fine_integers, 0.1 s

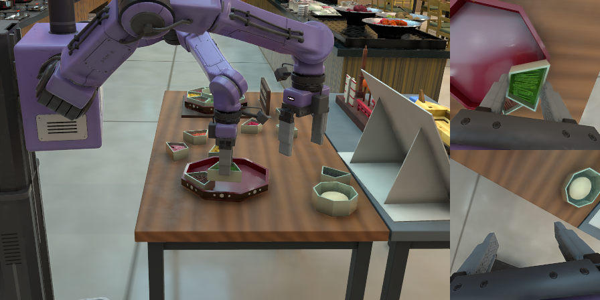R 550 -350 1028, 0 0 -100, 86 50 0, 94. L 436 -130 886, 0 0 -100, -29 -96 0, 54. Base. Camera 175 -1286 1413, 20 90 -38, 98 -20 3
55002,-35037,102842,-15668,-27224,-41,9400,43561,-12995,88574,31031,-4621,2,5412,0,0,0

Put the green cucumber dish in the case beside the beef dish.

54985,-35053,102846,-15669,-27224,-48,9400,43575,-13007,88250,31024,-4635,-2,3909,-4,0,-5
